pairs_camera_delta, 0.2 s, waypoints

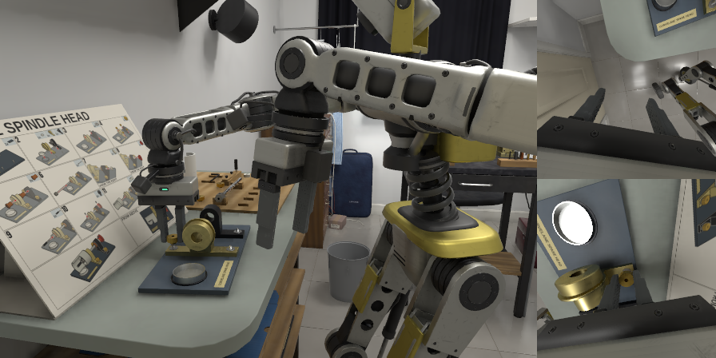R -197 116 804, 3 97 26, -100 0 9, 23. L 21 67 513, -12 96 24, 60 -12 79, 72. Base. Camera 1229, -2 -97 -26

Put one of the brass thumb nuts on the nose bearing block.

R: position x=-1 y=+4 z=+2 rotation rx=+0.0 ry=+0.0 rz=+0.1 grip=-10 | L: position x=+0 y=+0 z=+0 | base forward=+0 left=+0 turn_left=+0.0
